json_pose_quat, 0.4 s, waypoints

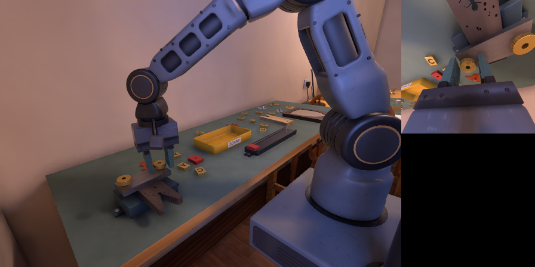R 382 286 76, 0 -1 -100, 29 96 -1, 39. Base. Camera -29 500 316, 71 -61 -35, -66 -75 -5
{"arm": {"position": [0.382, 0.286, 0.076], "rotation": [0.002, -0.145, -0.989, 0.005], "gripper": 0.039}, "base": [0.000, 0.000, 0.000]}

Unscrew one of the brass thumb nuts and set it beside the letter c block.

{"arm": {"position": [0.382, 0.287, 0.076], "rotation": [0.000, -0.570, -0.822, 0.006]}, "base": [0.000, 0.000, 0.001]}
